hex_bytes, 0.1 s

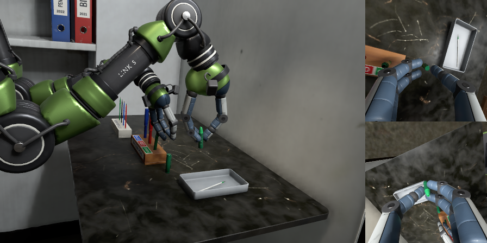R 60 202 596, 0 100 0, -99 0 -12, 0, tips 0 -9 146, 12 10 147, -12 5 145. L -13 287 816, 38 93 -2, 54 -24 -80, 14, tips 0 16 146, 12 -15 147, -12 -15 147. Base. Camera 1161, 3 29 96, 100 -9 0

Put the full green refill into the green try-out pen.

800800800800800800FFF8008008008008008008008008007AB71E73E78B85D827E2F800800800800800800800800800800800800
